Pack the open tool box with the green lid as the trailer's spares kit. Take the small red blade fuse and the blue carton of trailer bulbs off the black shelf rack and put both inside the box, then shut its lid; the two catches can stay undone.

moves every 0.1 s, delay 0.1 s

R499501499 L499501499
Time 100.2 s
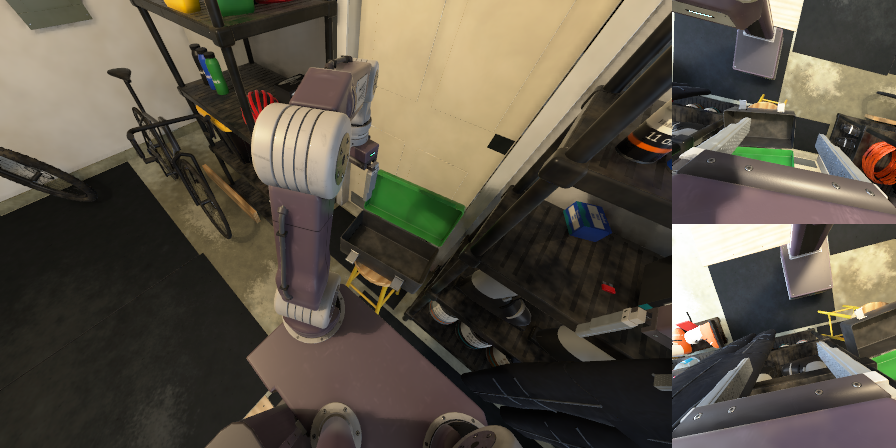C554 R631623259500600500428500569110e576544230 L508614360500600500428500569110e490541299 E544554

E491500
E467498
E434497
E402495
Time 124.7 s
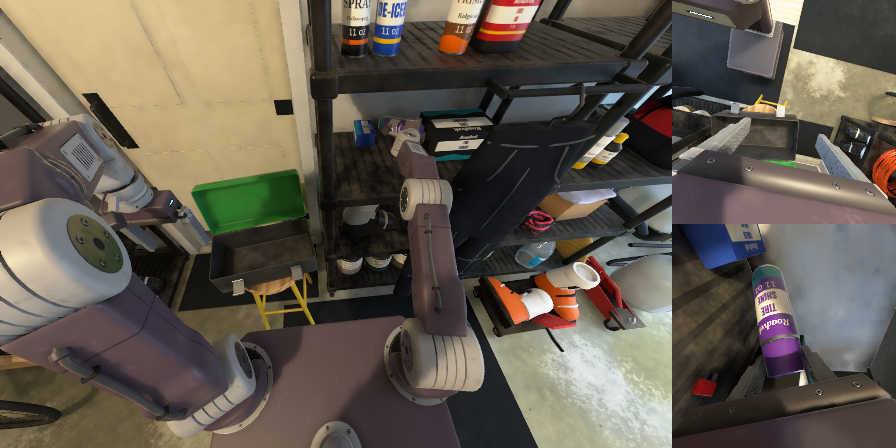C552 R575616454538531587503406533059e546589331 L406614320500600500401500489110e440542267 E494552

hold
R500501499500500502500
hold
hold
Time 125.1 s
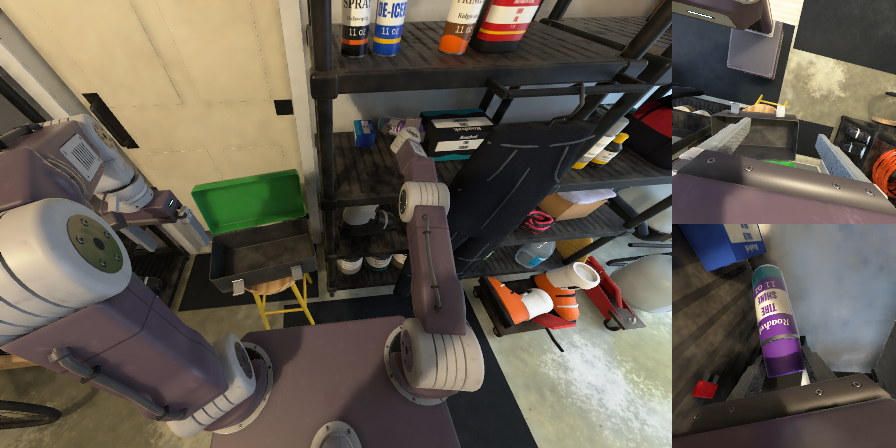C552 R575617455538534586505406534059e546592332 L406614320500600500401500489110e440542267 E494552

hold
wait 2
R499500497
hold
hold
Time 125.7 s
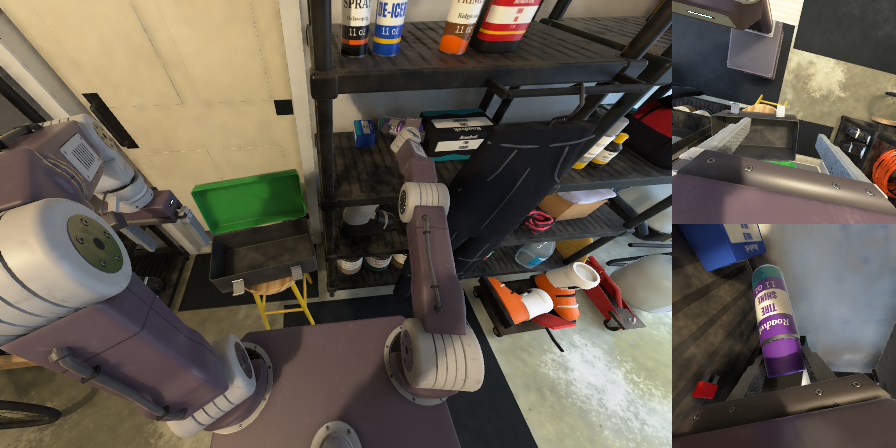C552 R575617455538534586505406534059e546593332 L406614320500600500401500489110e440542267 E494552

hold
R500499499504501499500
R498499500507500497500
R497500501507500496500
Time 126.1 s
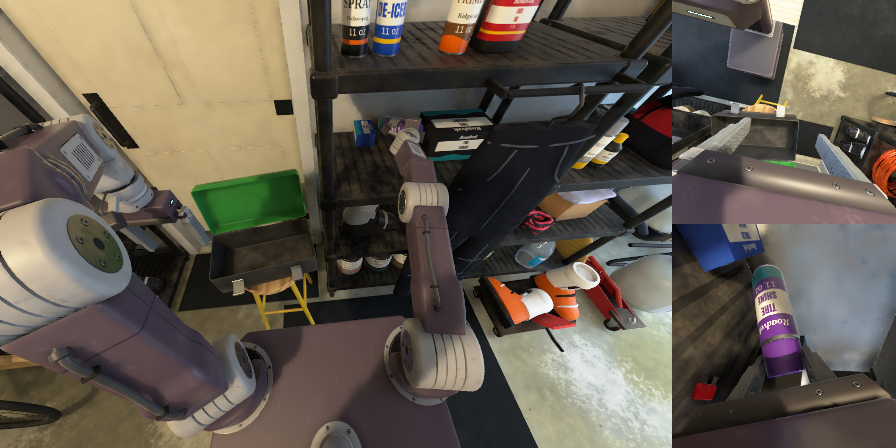C552 R575617455539530587504405531059e546593332 L406614320500600500401500489110e440542267 E494552

R496500501507500495500
R495499501509500494500
R493498503511500494500
R490498505511500494500
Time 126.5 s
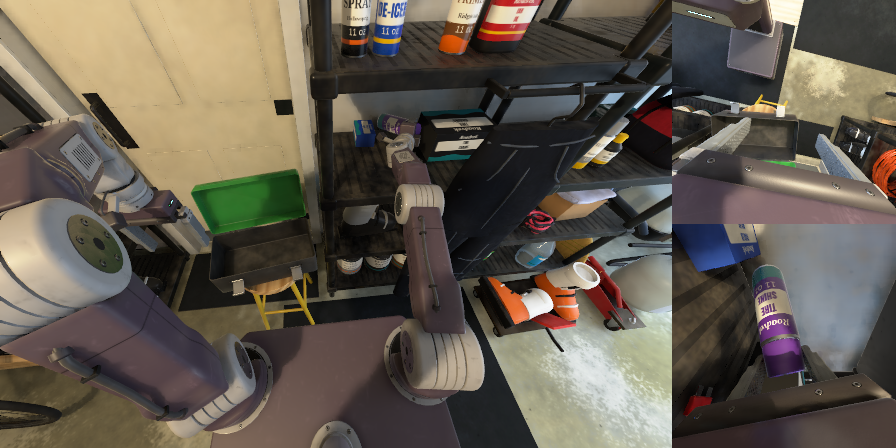C552 R573617457541517590496402520059e544595333 L406614320500600500401500489110e440542267 E494552

R487498505510500494500
R485499503507500496500
R483499501
R483499496
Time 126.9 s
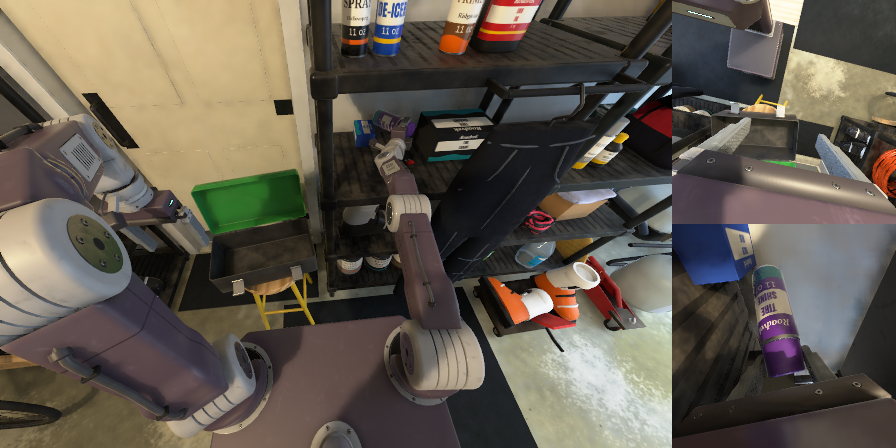C552 R567617459542504591489401510059e541604334 L406614320500600500401500489110e440542267 E494552

R484499491
R484499489501499500500
R485499489
R487499491
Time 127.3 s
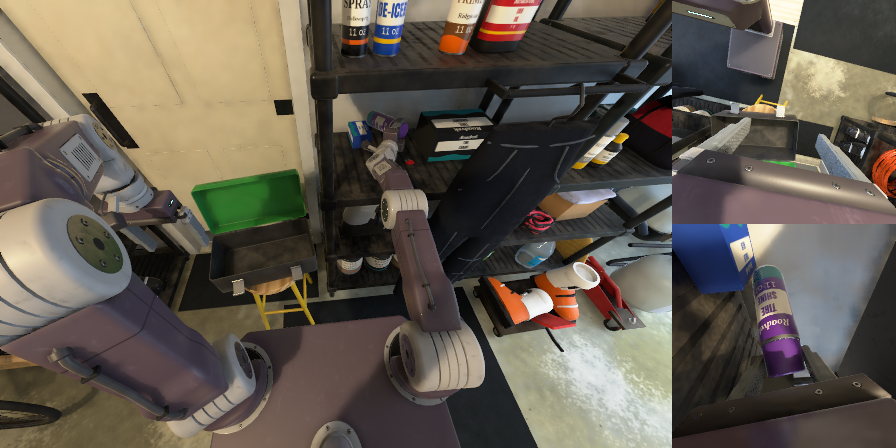C552 R560616457541503591488401509059e537599334 L406614320500600500401500489110e440542267 E494552

R490499492
R495500495
hold
hold
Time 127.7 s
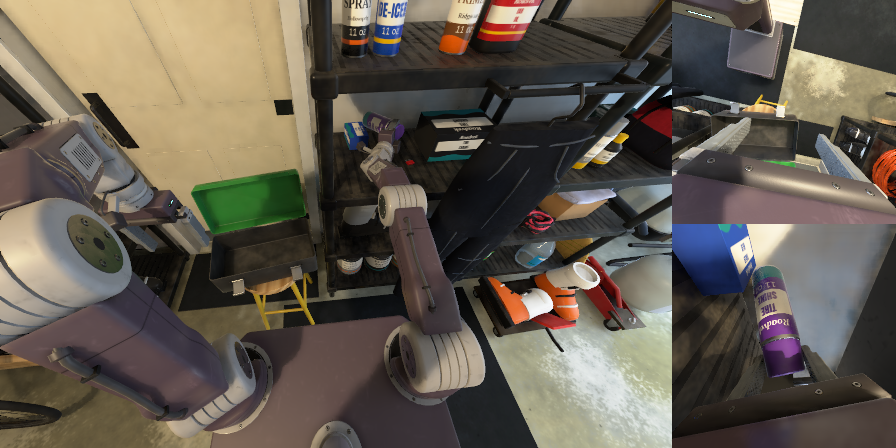C552 R557616455541503591488401509059e535595332 L406615320500600500401500489110e440542267 E494552

hold
hold
R500500499
R501500500
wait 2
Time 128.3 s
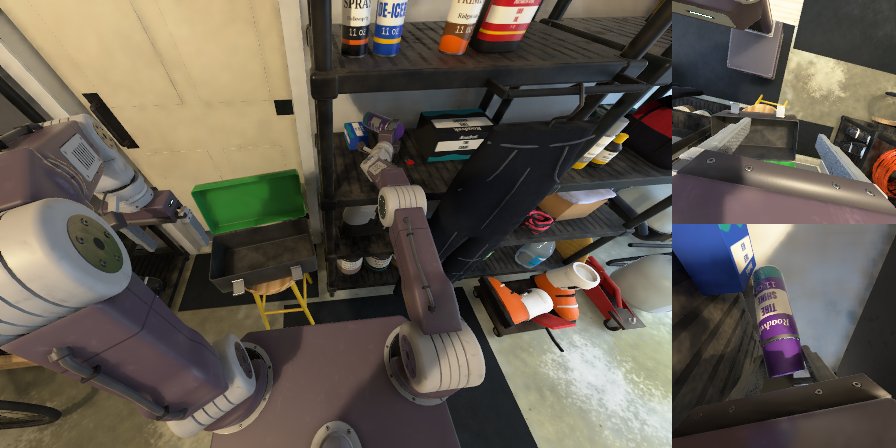C552 R557616455541503591488401509059e535596333 L406614320500600500401500489110e440542267 E494552

hold
R502498501500499499500
R504498505500497499500
R504498507501497499500
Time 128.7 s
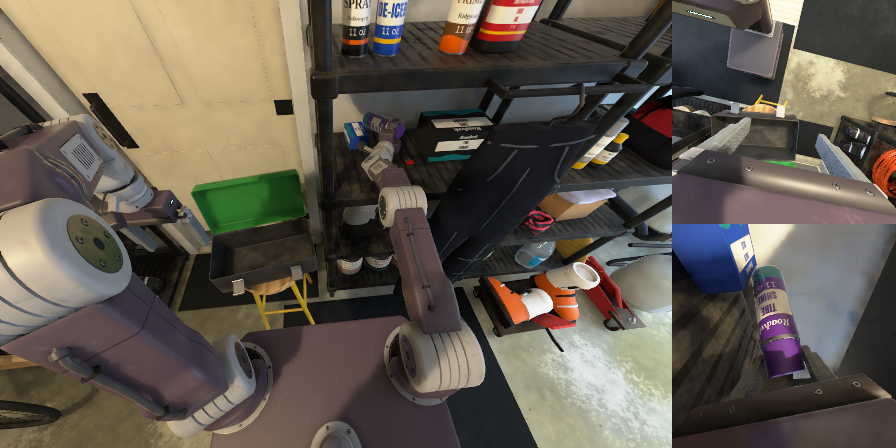C552 R558616456540504591487401510059e535596333 L406615320500600500401500489110e440542267 E494552

R504498508501497499500
R503498508501496500500
R502498507501496500500
R500497506501497499500 L500501498
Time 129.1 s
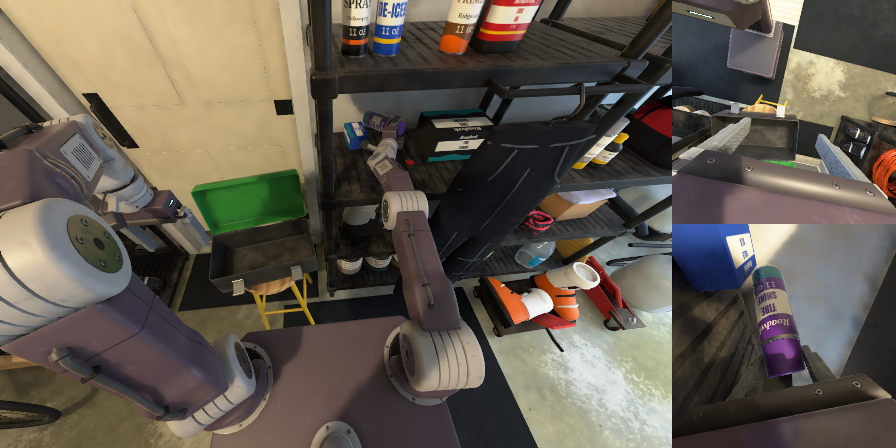C552 R559616460535504593486402510059e538601334 L406615320500600500401500489110e440542267 E494552

R497498504501497499500
R492498500501497500500
R487499496501497501500
R483499492501497501500
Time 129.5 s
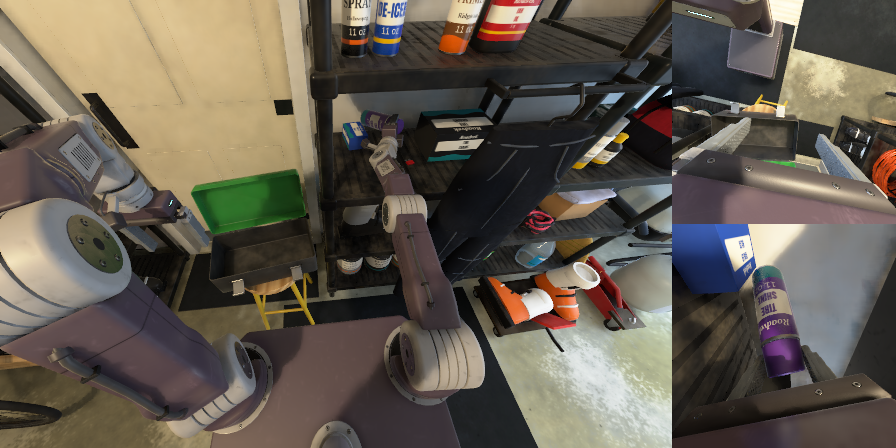C552 R556615462531504595484402509059e539604334 L405614320500600500401500489110e440542267 E494552

R482500489501497500500
R482500488500497500500
R483500488500496501500
R485500488500496501500
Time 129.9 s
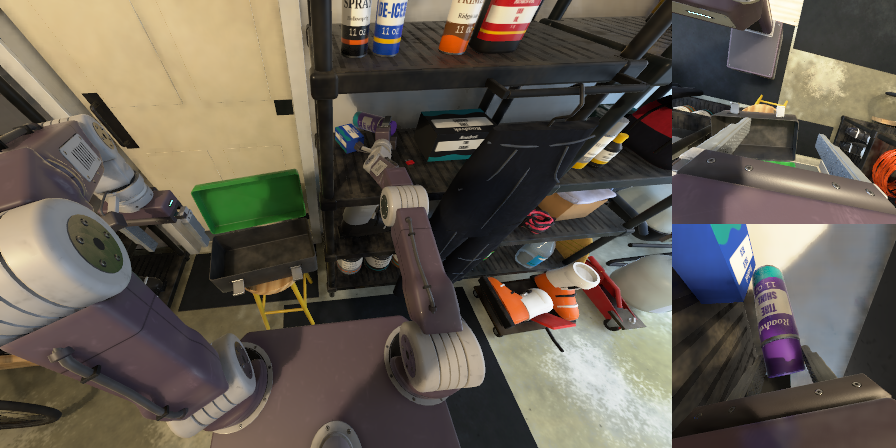C552 R549615458527504596484402508059e536595333 L406615320500600500401500489110e440542267 E494552

R486500488501497500500
R488500489501498500500
R491500490500498500500
R496499494
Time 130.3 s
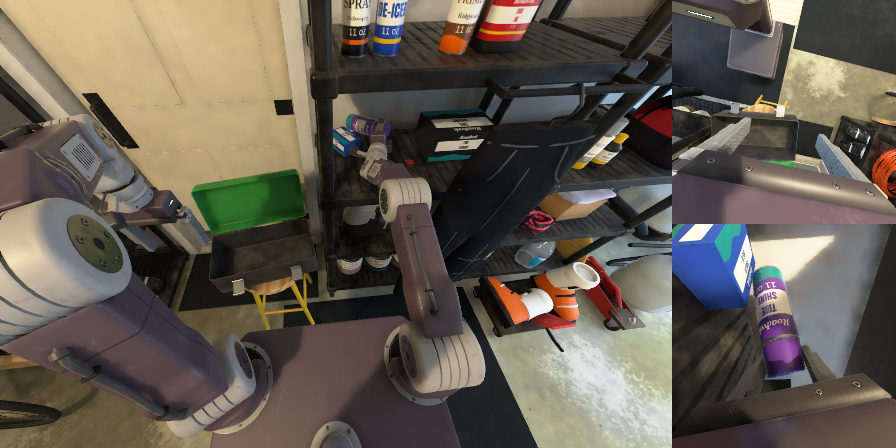C552 R543615454523503597484402507059e534588330 L406615320500600500401500489110e440542267 E494552

hold
R501500499
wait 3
R501499498
hold
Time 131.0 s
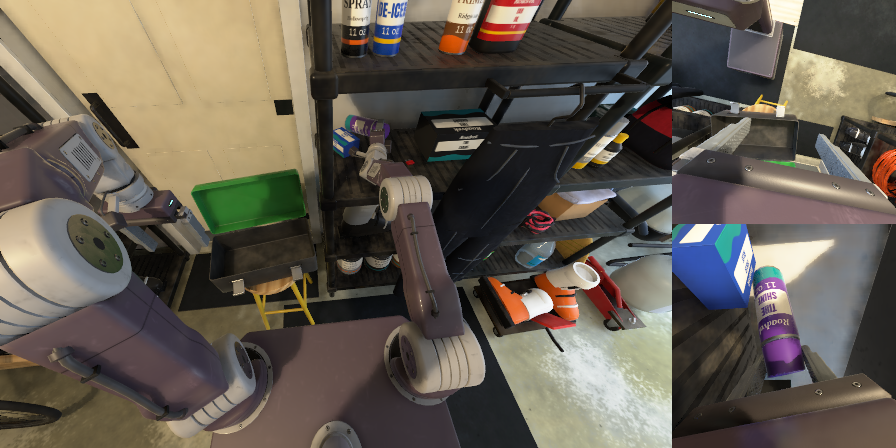C552 R542615453522504597483402508059e534587330 L406615320500600500401500489110e440542267 E494552

hold
hold
R499490501501499498500
R496481503501498494500
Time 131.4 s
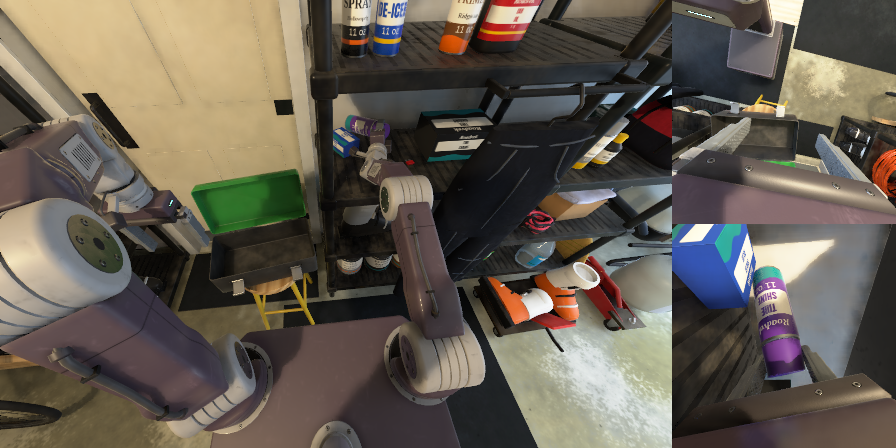C552 R542615453522504598483402508059e534586330 L406615320500600500401500489110e440542267 E494552

R491476505500497491500
R486477506500495489500
R481478507501494489500
R477482508501494490500
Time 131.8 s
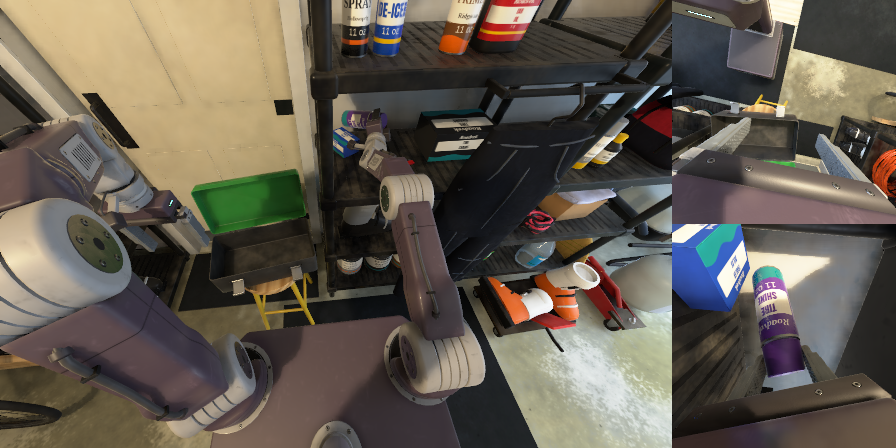C552 R538606456517503599468406508059e534585329 L406615320500600500401500489110e440542267 E494552

R475487508501493491500
R476492508501493492500
R479495507501495493500
R482497505501496494500
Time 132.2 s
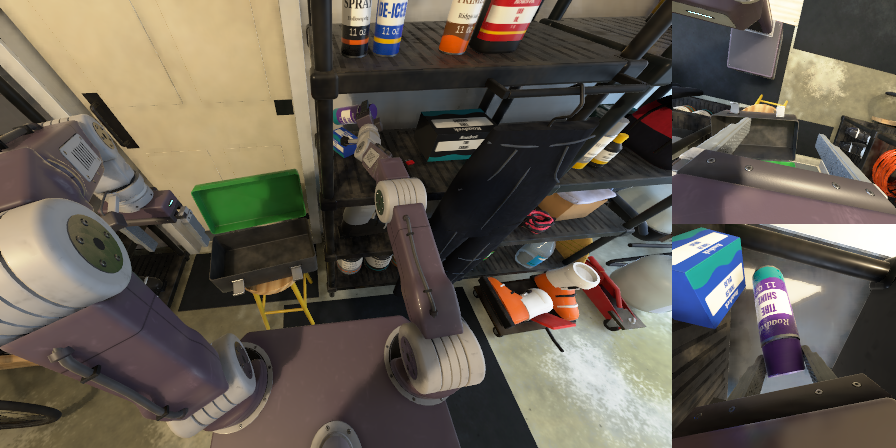C552 R528601461508502600454411505059e532589330 L406615320500600500401500489110e440542267 E494552

R487502503501497496500
R492506501501498497500
R497508499500499498500
R502506496499501499500
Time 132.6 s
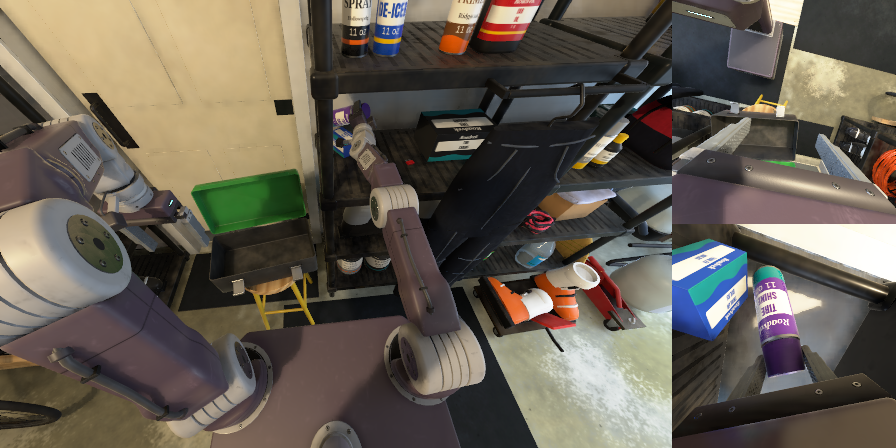C552 R522602463504502600448415504059e530595332 L406615320500600500401500489110e440542267 E494552

R506503492498502499500
R509499488497502499500
R512498484496502499500
R514498482496502499500
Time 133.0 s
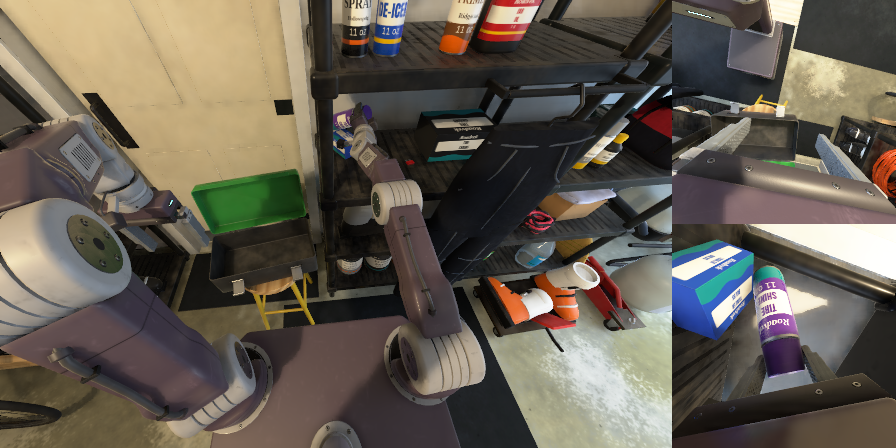C552 R525603460507506600446416509059e531590330 L406615320500600500401500489110e440542267 E494552

R516498480494504499500
R517497477493505498500
R517498474494504499500
R517500473497503500500
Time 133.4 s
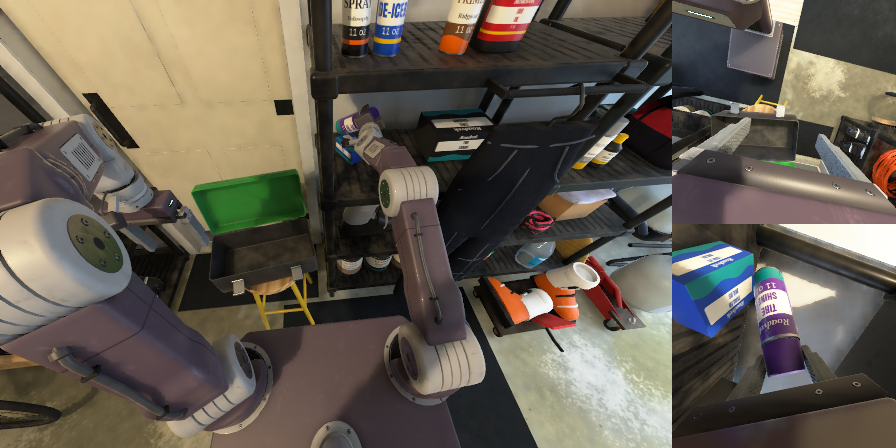C552 R531601452512515598444419519059e532577325 L406615320500600500401500489110e440542267 E494552

R517501474499502500500
R517502474500502500500
R516502473500502500500
R514502473
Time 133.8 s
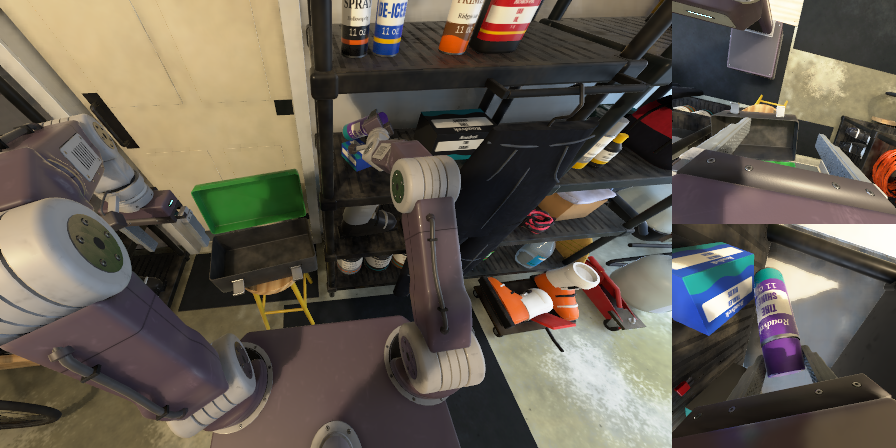C552 R537601441515516598445419522059e535566318 L406615320500600500401500489110e440542267 E494552

R512501476499502499500
R511501480
R508502484500501500500
R506502488500501500500
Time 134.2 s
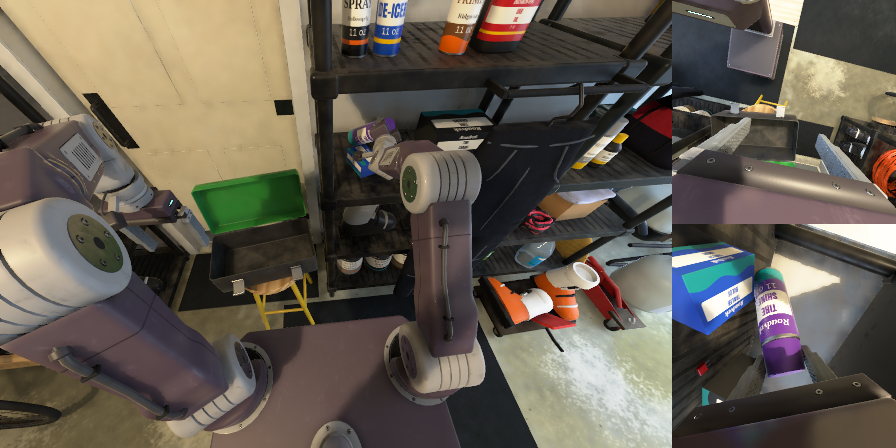C552 R541601432516517597445420523059e537560312 L406615320500600500401500489110e440542267 E494552

R504502493
hold
hold
hold
hold
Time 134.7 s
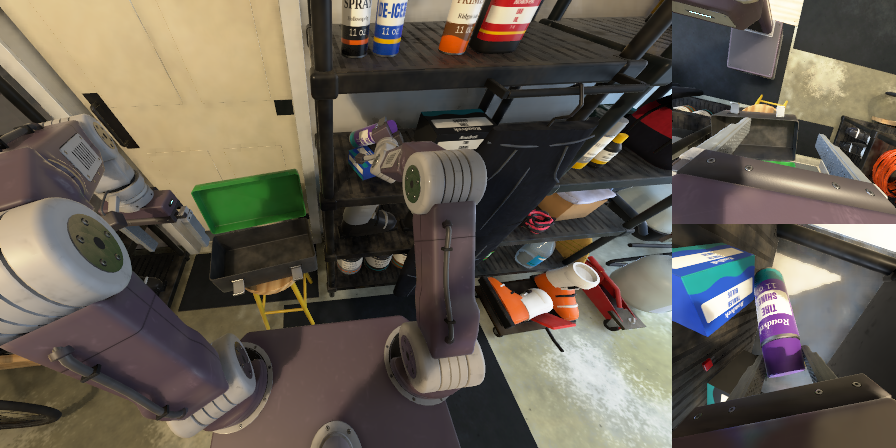C552 R542601430517517597445420524059e537558310 L406615320500600500401500489110e440542267 E494552

hold
R502501498499500499500
hold
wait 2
R501492499
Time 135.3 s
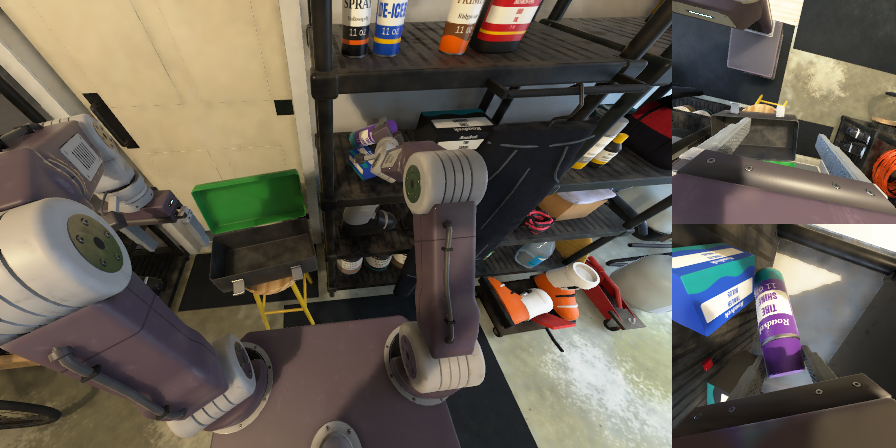C552 R543601430517517597445420524059e537558310 L406615320500600500401500489110e440542267 E494552

R501483497
R501478484502499500500
R501481469504497500500
R503485460502496499500
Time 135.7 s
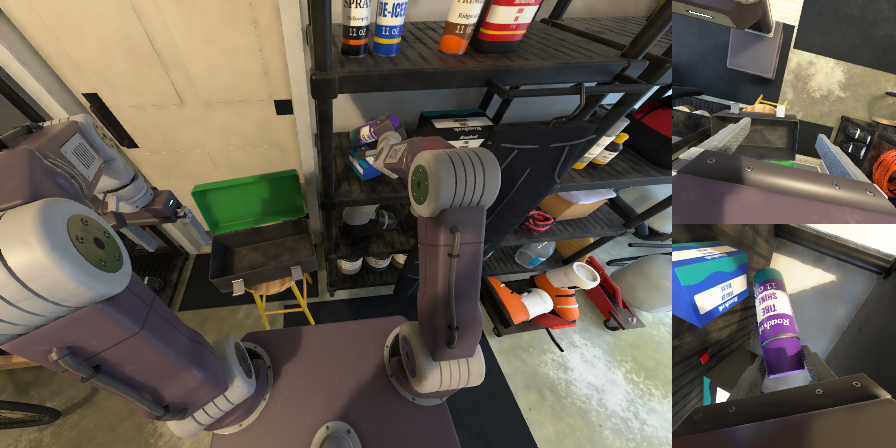C552 R543595425516517597444421523059e537555305 L406615320500600500401500489110e440542267 E494552

R503488458500495498500
R503487458496494496500
R503486460493494494500
R502485465492494492500
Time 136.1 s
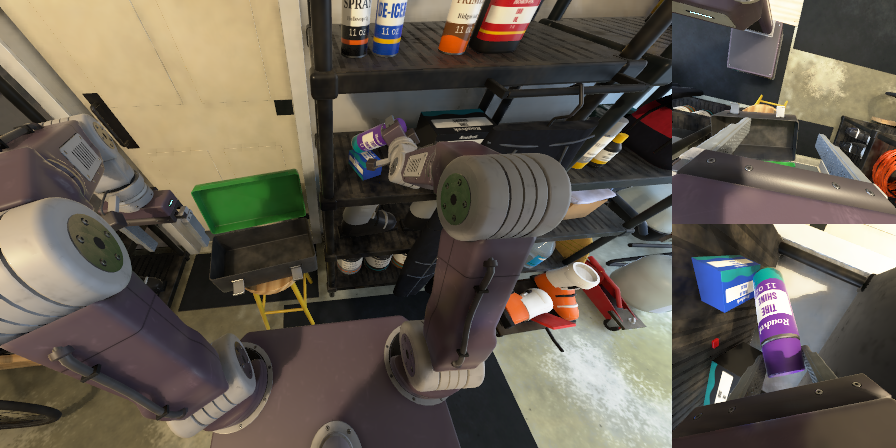C552 R543589408508521597438425522059e540545290 L405615320500600500401500489110e440542267 E494552

R502486470491493491500
R502487475491493490500
R503487478492493489500
R503488480492493488500
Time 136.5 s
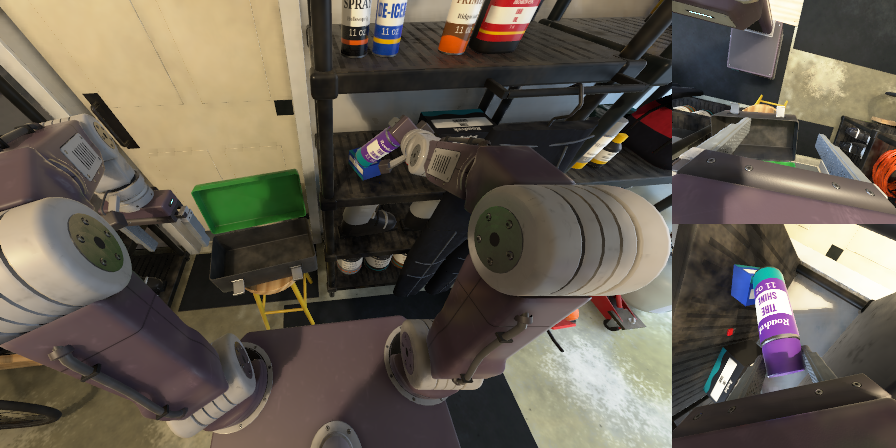C552 R544584396503534594425439525059e542541274 L406614321500600500401500489110e440542268 E494552

R504488481493494488500
R504488481494494488500
R505488482494493487500
R505488483495493487500
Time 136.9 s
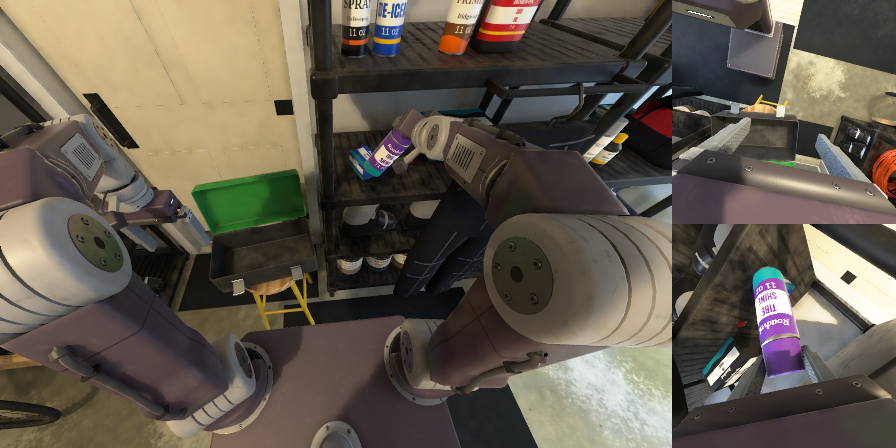C552 R546579388501545589413457523059e542540265 L406615321500600500401500489110e440542268 E494552

R505488484496493487500
R504487485496493487500
R504488486496492487500
R504488487497493487500
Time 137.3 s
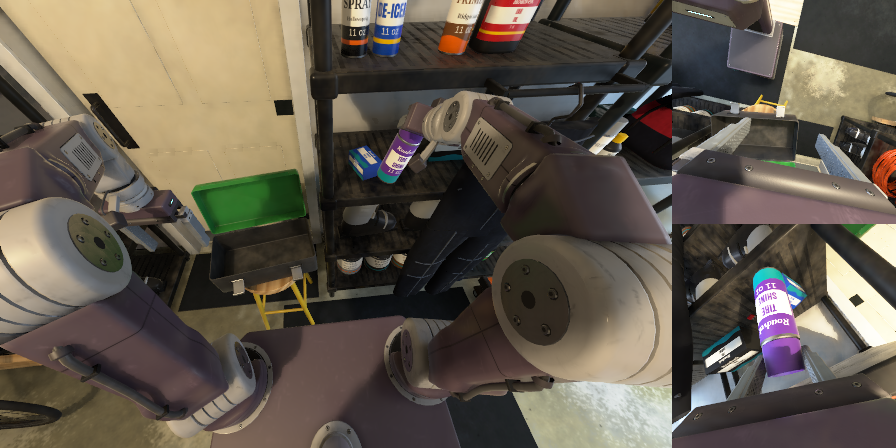C552 R547574381502552585404477516059e542541260 L405614321500600500401500489110e440542268 E494552

R504489488498494488500
R503491490499494491500
R502493492499495493500
R502494494499496494500
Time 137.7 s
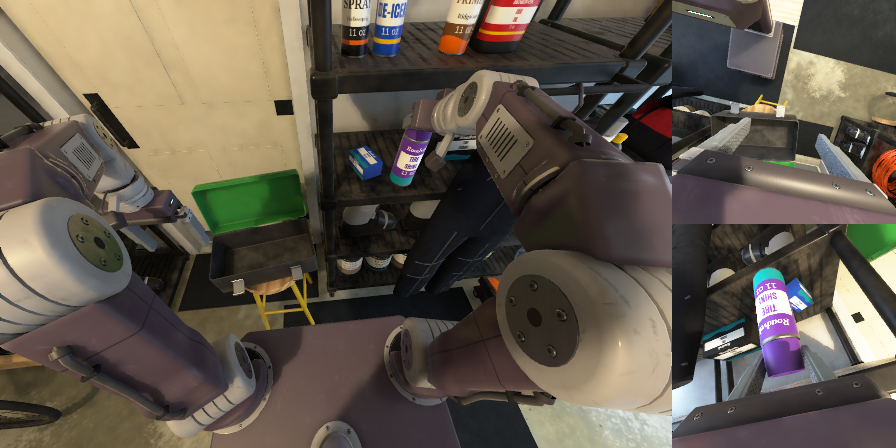C552 R549569377502555583400493507059e541541257 L406614321500600500401500489110e440542268 E494552

R502496496499497495500
R501498497
hold
hold
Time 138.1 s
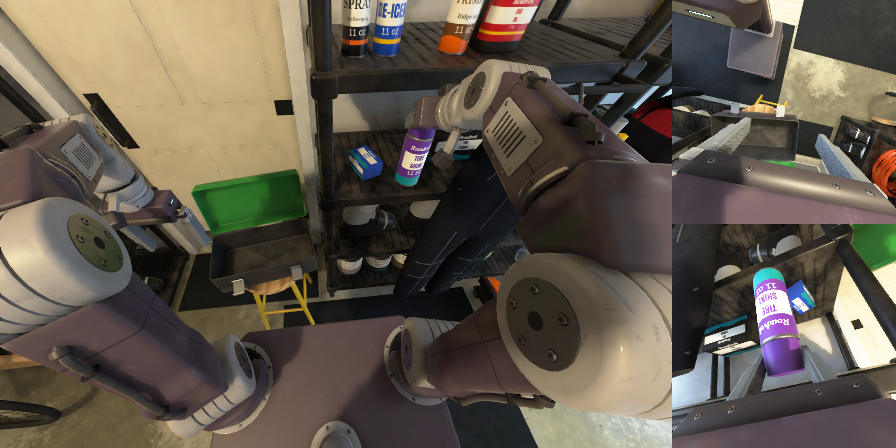C552 R549568376502556583400499503059e541541256 L405614321500600500401500489110e440542268 E494552

hold
hold
hold
R499501500
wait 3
R500499499 L500500499
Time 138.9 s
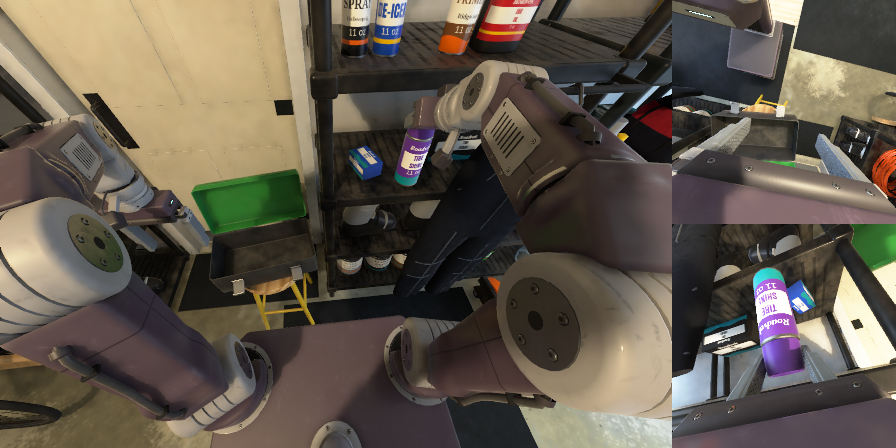C552 R549568376502556583400499503059e541541257 L405614321500600500401500489110e440542268 E494552

R501496499e500496500 L500497499e501495499
R501492499e500490500 L500493499e501490499
R500488498e500486500 L501488499e501485499
R500483498e500482500 L501484499e500482499
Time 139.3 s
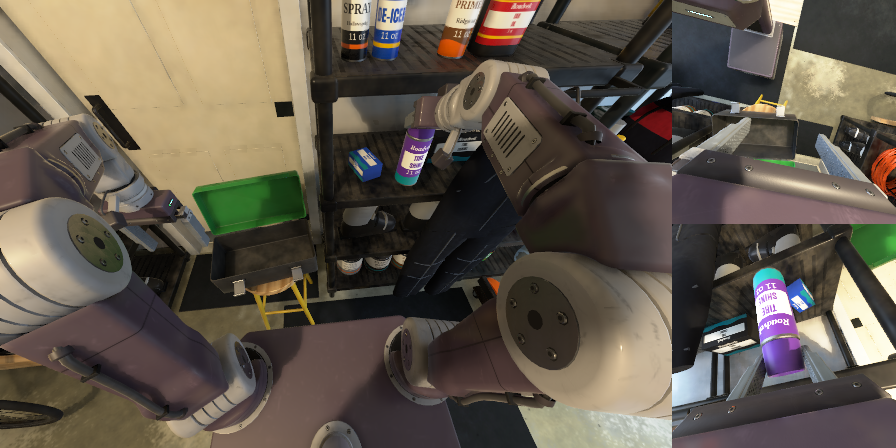C552 R549568376502556583400499503059e541542257 L405614321500600500401500489110e440543268 E494552

R500479499e500480500 L500480499e500479499
R500475499e500479501 L500476499e500479499
R500475499e500479501 L500476499e500479499
R500477499e500479501 L500477499e500479499
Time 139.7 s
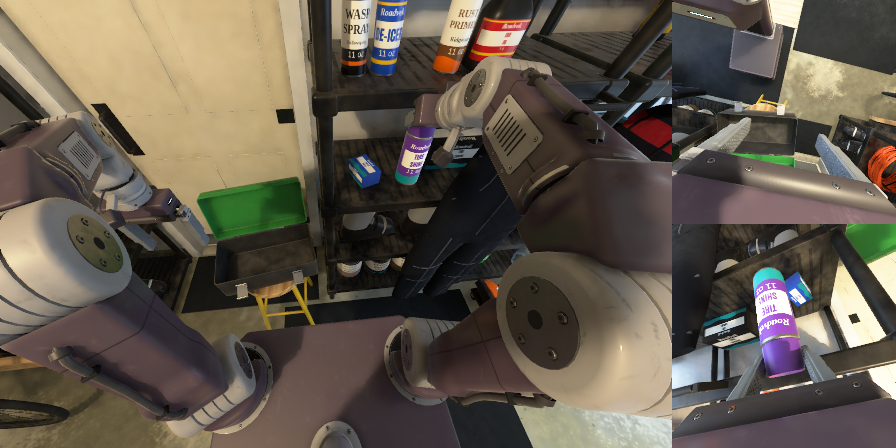C552 R549567376502556583400499503059e541542257 L406613321500600500401500489110e440543267 E494552

R500479499501500500500e500479500 L500480499e500479500
R500480499e500479500 L500481499e500479500
R500479499e500479501 L500480499e500479500
R500480499e500479501 L500481500e500479500
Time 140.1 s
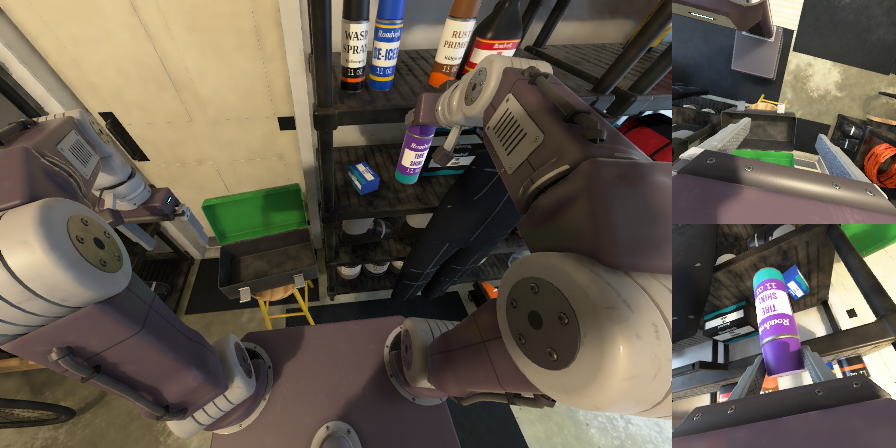C552 R549566376502556583400499503059e541542257 L405613320500600500401500489110e440543267 E494552

R501480498e500479501 L501481500e500479500
R501481498e500479501 L501481499e501479499
R500479499e500479501 L500480499e501479499
R500480499e500479501 L500481499e500479499
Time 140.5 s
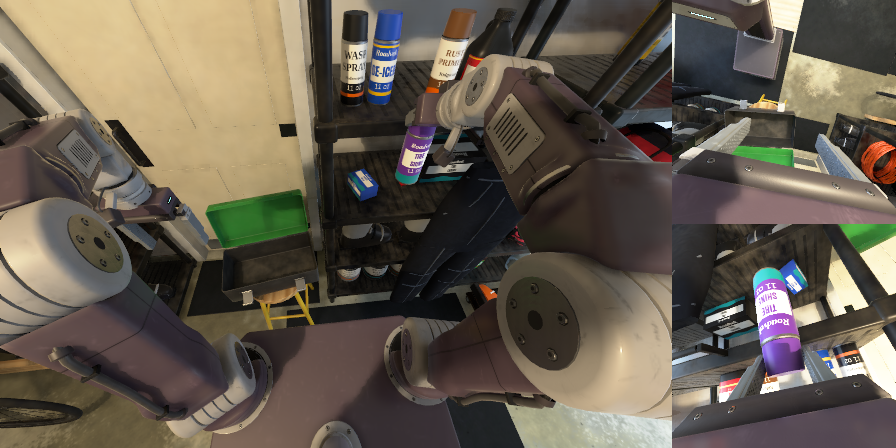C552 R549566376502556583400499503059e541542257 L406613321500600500401500489110e440543267 E494552

R500479499e500479501 L500480499e500479499
R500480499e500479501 L500481499e500479499
R500480498e500479501 L500480499e500479499
R500481498e500479501 L500481499e500479499
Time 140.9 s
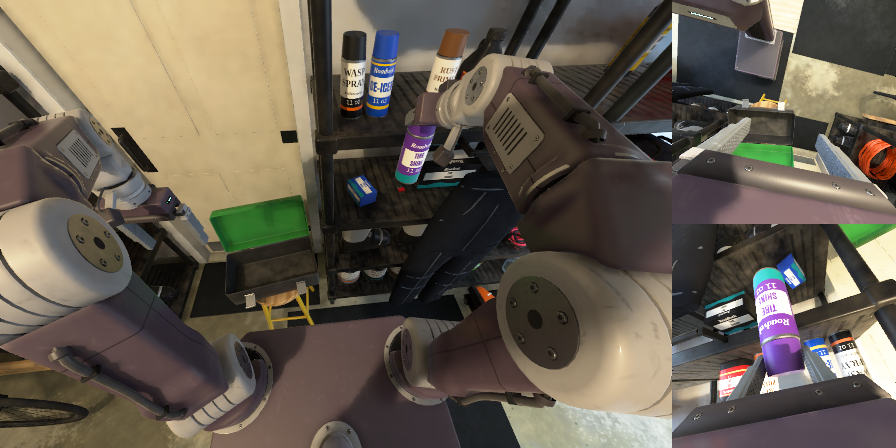C552 R549566376502556583400499503059e541542257 L405613321500600500401500489110e440543268 E494552

R500480499e500479501 L500481499e501479499
R500479499e500479501 L501481499e501479499
R501480499e500479501 L501481499e501479499
R501480499e500479501 L500480499e500479499
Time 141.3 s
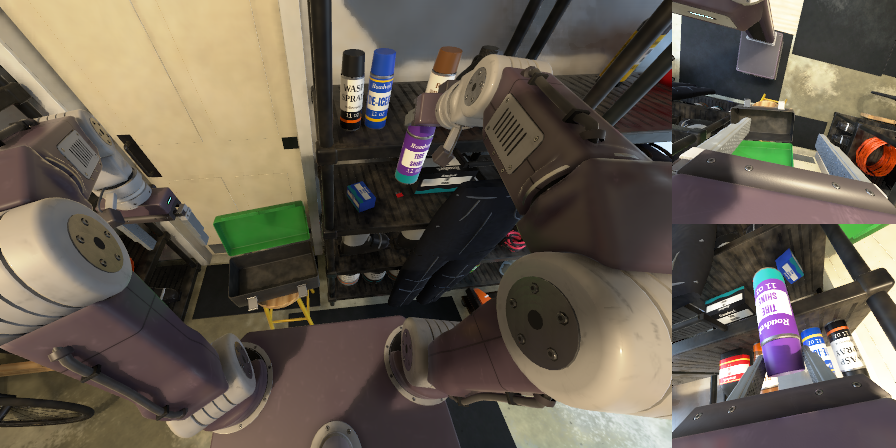C552 R549566376502556583400499503059e541542257 L406613321500600500401500489110e440543268 E494552

R500479498e500479501 L500480499e500479499
R500479498e500479501 L500480499e500479499
R500480499e500479501 L500481499e500479499
R500480499e500479501 L500481499e500479499
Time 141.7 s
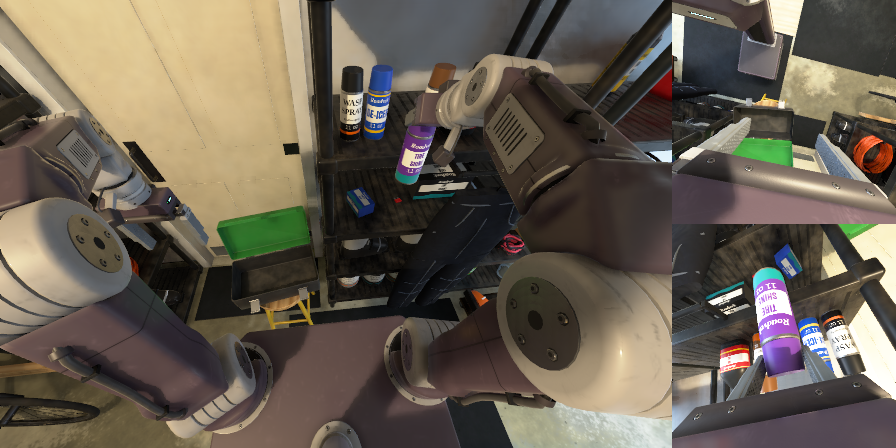C552 R549566376502556583400499503059e541542257 L405613321500600500401500489110e440543268 E494552

R500482499e500479501 L500483499e500479499
R500485498e500479500 L501486499e500479499
R500490498e500484500 L501490499e500484499
R500494499e500492501 L500495498e501492499
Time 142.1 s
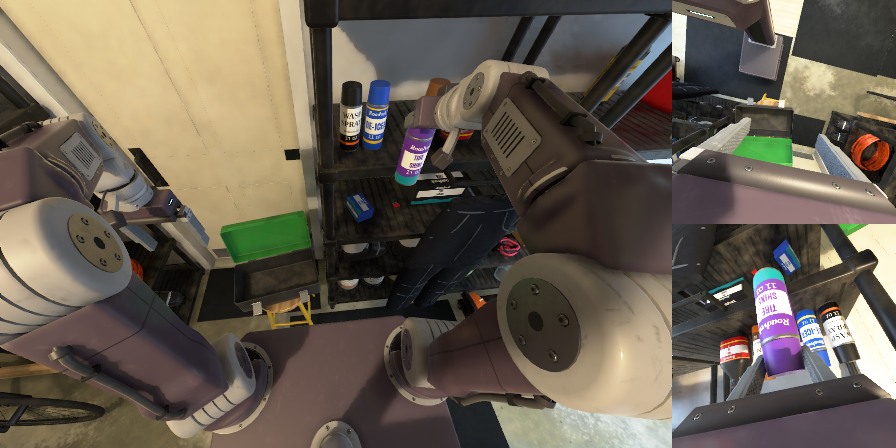C552 R549568376502556583400499503059e541542256 L406614321500600500401500489110e440543268 E494552

hold
L500500499
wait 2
R501500498
R502499503
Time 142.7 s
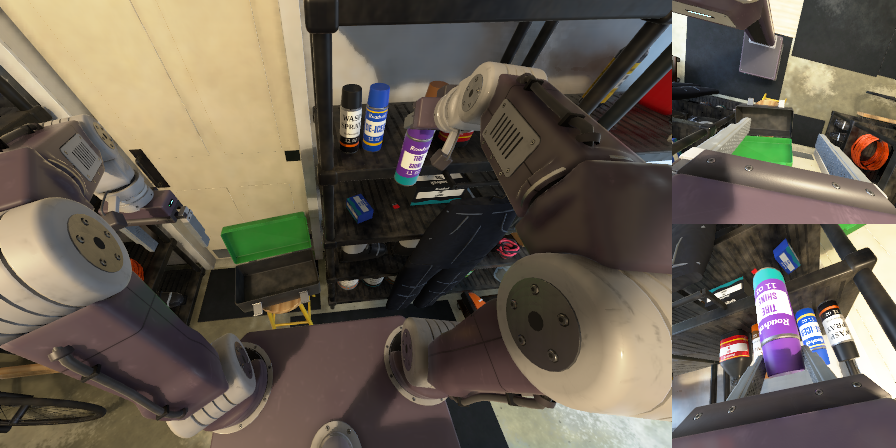C552 R549568376502556583400499503059e541541256 L405615321500600500401500489110e440542268 E494552

R503497513
R505497524500500500500
R506497533500500500500
R505498537
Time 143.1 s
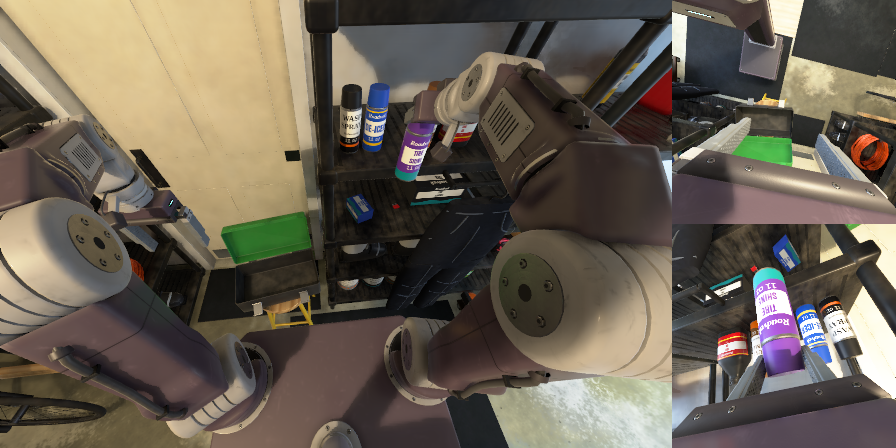C552 R550567382502556583400499503059e542540263 L405614321500600500401500489110e440542268 E494552

R505499538500500500500
R504500535
R502501532
R500501528
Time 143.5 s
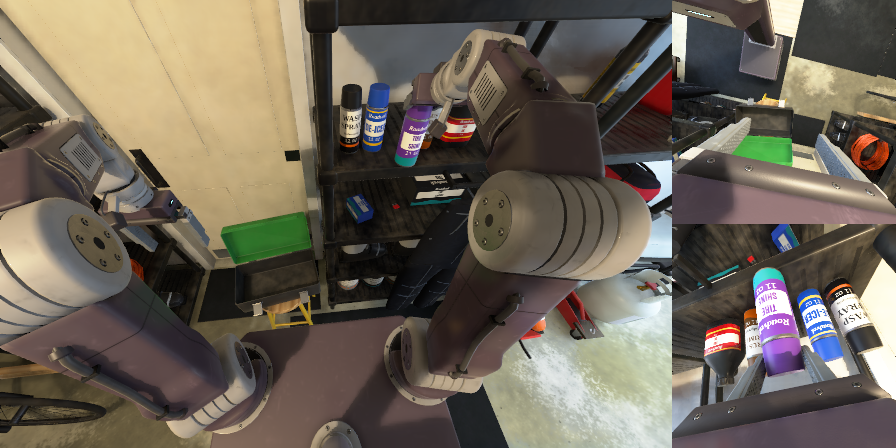C552 R552567398502558582400499503059e544542280 L405615320500600500401500489110e440542267 E494552

R498500526
R497501523
R497502521
R498502517
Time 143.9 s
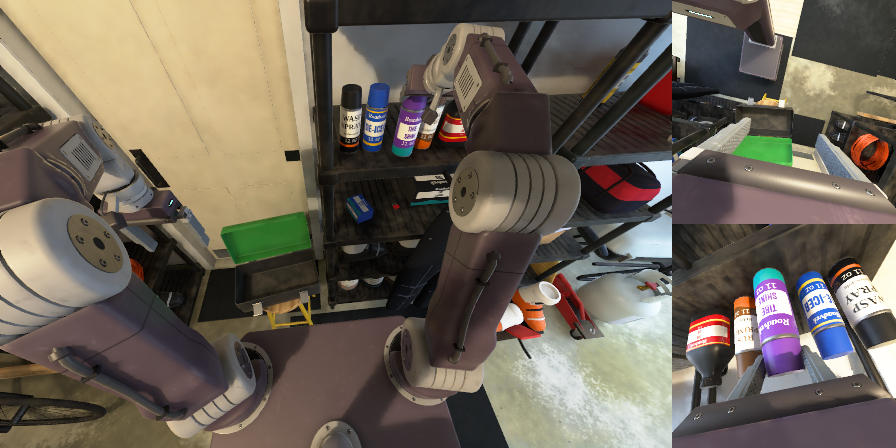C552 R552567410502558582400499503059e545547293 L405614320500600500401500489110e440542267 E494552

R498501514
R498501511
R499502508
R500503505
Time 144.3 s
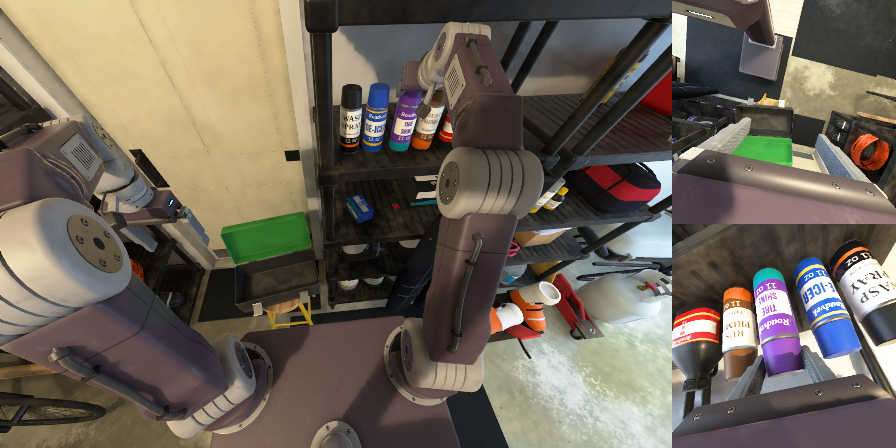C552 R551568418502557582400499503059e545552301 L405615320500600500401500489110e440542267 E494552

R500503503
R499504500
R500505498
R500504497
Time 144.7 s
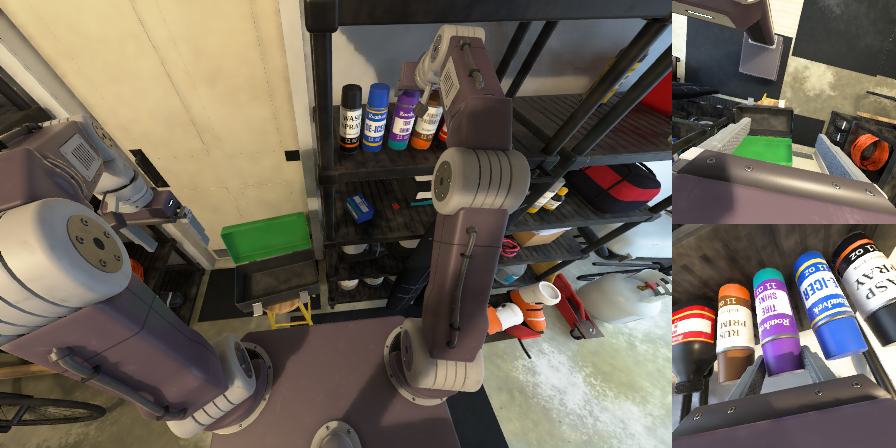C552 R550570421502557582400499503059e545554304 L405614320500600500401500489110e440542267 E494552

hold
R500501497
hold
hold
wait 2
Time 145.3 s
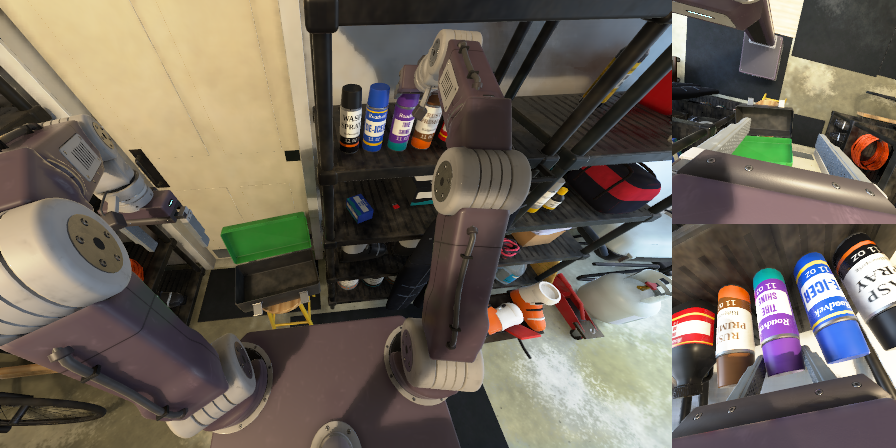C552 R551571421502557582400499503059e545553304 L405614320500600500401500489110e440542267 E494552

R500500495
hold
hold
hold
hold
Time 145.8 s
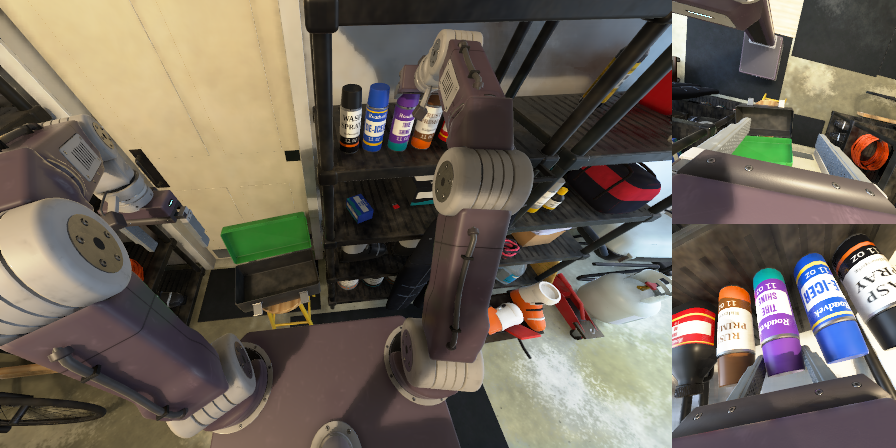C552 R551571421502557582400499503059e545553304 L405614320500600500401500489110e440542267 E494552

R500501497500500500511
hold
hold
hold
R500502495
